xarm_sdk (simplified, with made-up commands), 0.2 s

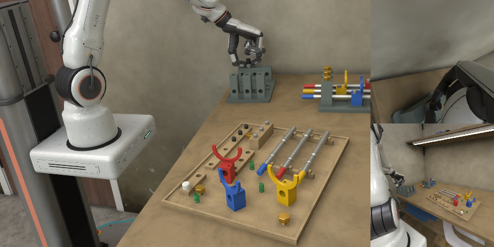R 445 509 68, 12 -18 -98, 83 56 -1, 6, tips 25 47 154, 25 84 157, 9 64 89, -15 61 79, -31 60 72. Base. Camera 766 -903 541, -36 83 -42, 93 34 -13
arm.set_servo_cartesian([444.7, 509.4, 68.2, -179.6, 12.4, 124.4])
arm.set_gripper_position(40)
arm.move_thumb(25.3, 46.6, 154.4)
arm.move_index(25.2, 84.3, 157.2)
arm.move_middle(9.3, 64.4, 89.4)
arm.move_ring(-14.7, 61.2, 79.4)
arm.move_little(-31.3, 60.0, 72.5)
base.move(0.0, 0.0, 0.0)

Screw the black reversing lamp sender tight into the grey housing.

arm.set_servo_cartesian([443.9, 510.0, 68.2, -179.5, 12.4, 136.0])
arm.set_gripper_position(54)
arm.move_thumb(25.3, 44.6, 154.4)
arm.move_index(25.2, 86.3, 157.2)
arm.move_middle(9.3, 64.5, 89.4)
arm.move_ring(-15.0, 61.8, 79.0)
arm.move_little(-30.7, 59.9, 72.5)
